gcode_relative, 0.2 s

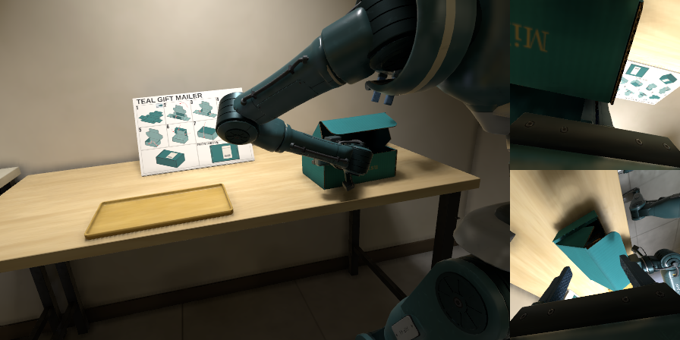R 474 -33 233, 1 29 -96, -98 20 5, 87. L 476 164 108, 99 4 -12, -4 100 0, 2. Base. Camera -390 519 380, 93 -17 -33, -21 -97 -8

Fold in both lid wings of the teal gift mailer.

T1 G91 G1 X0.5 Y46.4 Z4.0 A-5.4 B6.3 C7.9 S97.1
T2 G91 G1 X0.0 Y0.0 Z0.0 A0.0 B0.0 C0.0 S0.0
